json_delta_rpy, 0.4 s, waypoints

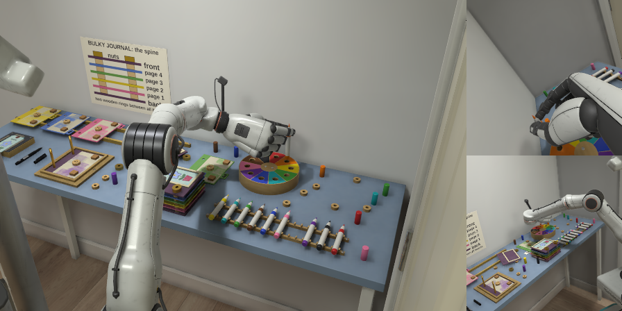R 762 264 146, 91 -8 -41, -8 -100 1, 0, tips 30 52 178, 31 79 177, 8 57 90, -14 54 83, -31 53 78. Base. Camera -168 -559 811, 56 65 -52, 75 -66 0

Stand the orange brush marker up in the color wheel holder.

{"arm": {"position": {"x": -0.1, "y": 1.1, "z": -8.7}, "rotation": {"roll": 0.3, "pitch": -0.3, "yaw": 0.0}, "thumb": {"thumb_x": 0.9, "thumb_y": 6.7, "thumb_z": -1.8}, "index": {"index_x": -0.6, "index_y": -5.9, "index_z": -2.0}, "middle": {"middle_x": 0.0, "middle_y": -0.8, "middle_z": 0.7}, "ring": {"ring_x": -0.3, "ring_y": 0.1, "ring_z": -0.1}, "little": {"little_x": 0.7, "little_y": 0.2, "little_z": 0.1}}}
